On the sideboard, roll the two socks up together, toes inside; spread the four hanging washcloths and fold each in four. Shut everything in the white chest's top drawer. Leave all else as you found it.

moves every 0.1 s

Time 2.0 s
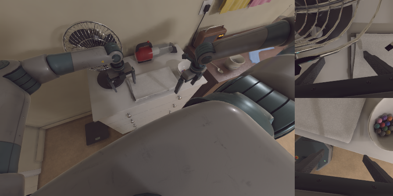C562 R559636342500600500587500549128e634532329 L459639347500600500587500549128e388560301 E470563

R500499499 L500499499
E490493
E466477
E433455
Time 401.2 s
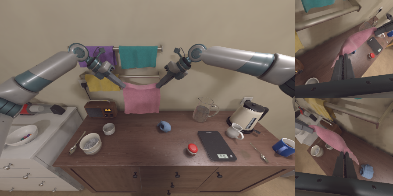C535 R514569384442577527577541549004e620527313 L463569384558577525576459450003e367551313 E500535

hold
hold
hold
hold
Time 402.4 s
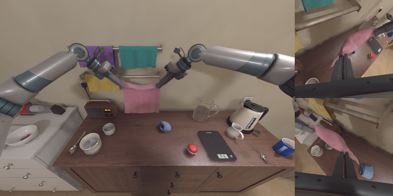C535 R514569384442577527577541549004e620527313 L463569384558577525576459450003e367551313 E500535

hold
hold
hold
hold
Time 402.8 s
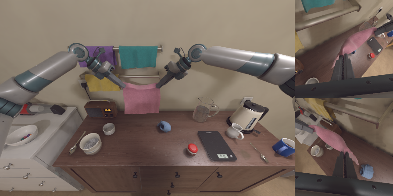C535 R514569384442577527577541549004e620527313 L463569384558577525576459450003e367551313 E500535

hold
hold
hold
hold
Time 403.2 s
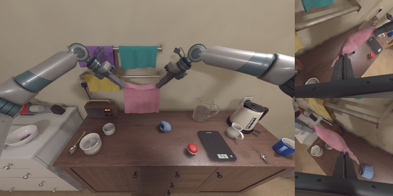C535 R514569384442577527577541549004e620527313 L463569384558577525576459450003e367551313 E500535

hold
hold
hold
hold
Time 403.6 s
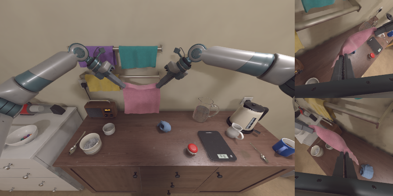C535 R514569384442577527577541549004e620527313 L463569384558577525576459450003e367551313 E500535

hold
hold
hold
hold
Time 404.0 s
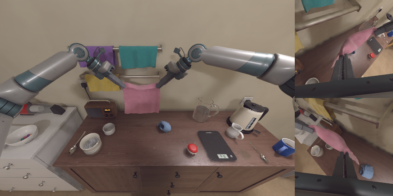C535 R514569384442577527577541549004e620527313 L463569384558577525576459450003e367551313 E500535

hold
hold
R499504500 L499504499
R498511501 L498511501499500499500
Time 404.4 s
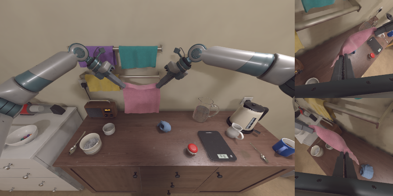C535 R514570384442577527577541549004e620527313 L463570384558577525576459450003e367551313 E500535

R497519502 L497519502
R496524504 L497524504
R496527504499500500500 L496526504
R496527504 L496527504
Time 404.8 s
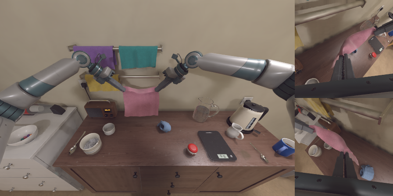C535 R512578385442577526577541548004e619531315 L462578386559577524576458450003e366556313 E500535

R496527504499501500500e494513507 L495527504499500500500
R496527504e495512506 L496527504
R496527504499500500500e492513508 L496527504499499500500
R497527504499500500500 L496527504
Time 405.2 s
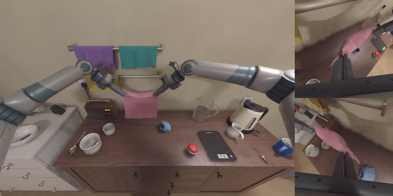C535 R511588387442578525577542548004e617535317 L460588388559577523576457451003e365561312 E500535

R496527504 L495528504499499500500
R496527503 L496527503499500500500e501512499
R497528502499500500500 L497527502e501511499
R498528500 L497527499499500500500
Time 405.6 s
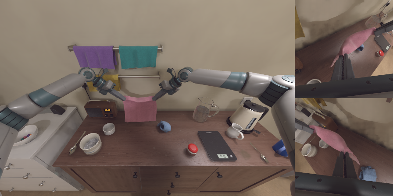C535 R509599389442578525577542547004e615541319 L458599389559578523576457452003e365566311 E500535

R499528496498500500500 L498528496
R499527492 L499528492498500500500
R499526490498501500500 L501527490498500500500
R500526488498501500500e500513501 L501526489498500500500
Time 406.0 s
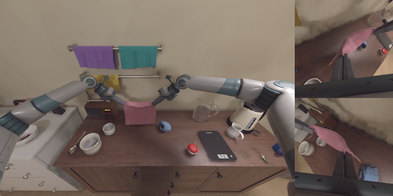C535 R509609387442578523577543546004e615546320 L458609388559578521576456452003e364571309 E500535

R501525486498500500500e501511500 L501525486498500500500
R501524484497500501500e502511499 L500524483497500500500
R501523481497500500500 L500522481497500500500
R501521479497500500500 L500521479497500500500
